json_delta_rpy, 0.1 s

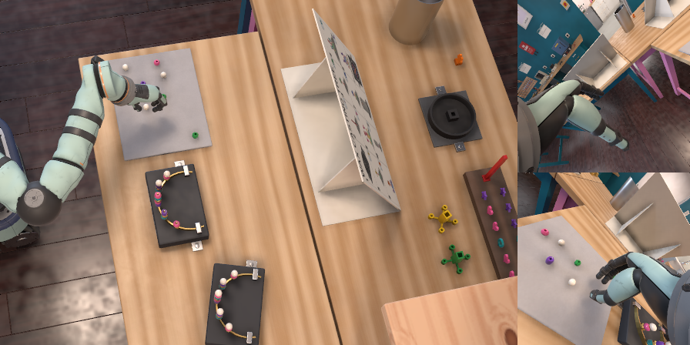R 565 -276 67, 0 0 -100, 99 -15 0, 22, tips 13 22 104, 20 56 106, 5 57 105. L 513 226 315, 0 0 -100, -100 0 0, 81, tips 13 10 103, 18 -89 104, 3 -90 105. Base. Camera 340 -1144 1874, 21 32 -92, 93 -34 9

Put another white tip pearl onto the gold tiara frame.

{"right": {"position": {"x": 1.4, "y": 8.6, "z": -6.7}, "rotation": {"roll": 0.1, "pitch": 0.1, "yaw": 0.4}}}
